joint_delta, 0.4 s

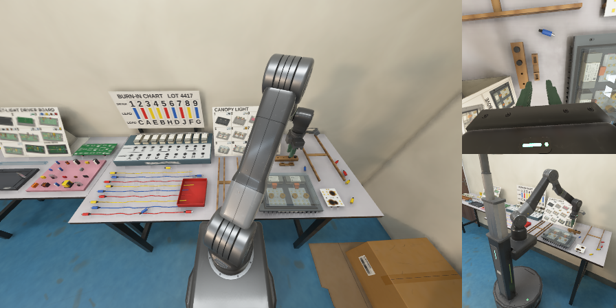R joints 29 48 75 0 58 -120, 520 -329 112, -1 0 -100, -100 -2 1, 28. Torso joints 465. Base. Head 0 45. Camera -87 -2 709, 71 0 -71, 0 -100 0

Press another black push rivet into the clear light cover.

R505580402498512490500 B500500500
